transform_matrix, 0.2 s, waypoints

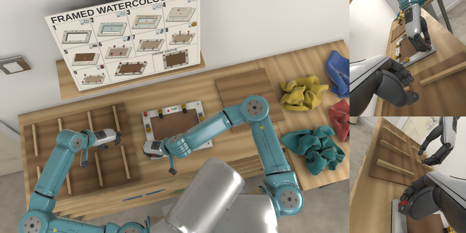R 409 120 859, 0 1 -100, 56 83 1, 7, tips 16 36 124, 24 58 125, 6 58 125. L 478 275 909, 0 0 -100, -31 95 0, 25, tips 15 -27 124, 24 -66 125, 6 -67 126. Base. Camera 65 119 2159, 35 -9 -93, -25 -97 0
right matrix: -0.831 0.556 0.003 0.409 0.556 0.831 0.007 0.120 0.001 0.008 -1.000 0.859; gripper: 0.007; thumb: 0.016 0.036 0.124; index: 0.024 0.058 0.125; middle: 0.006 0.058 0.125
left matrix: -0.951 -0.310 -0.001 0.478 -0.310 0.951 0.002 0.275 0.000 0.003 -1.000 0.909; gripper: 0.025; thumb: 0.015 -0.027 0.124; index: 0.024 -0.066 0.125; middle: 0.006 -0.067 0.126
base: 0.000 0.000 0.000

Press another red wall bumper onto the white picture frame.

right matrix: -0.831 0.557 0.001 0.409 0.557 0.831 0.004 0.119 0.001 0.004 -1.000 0.850; gripper: 0.000; thumb: 0.017 0.051 0.119; index: 0.022 0.050 0.123; middle: 0.006 0.051 0.121
left matrix: -0.951 -0.310 -0.002 0.478 -0.310 0.951 0.002 0.275 0.001 0.003 -1.000 0.909; thumb: 0.016 -0.027 0.124; middle: 0.006 -0.067 0.125
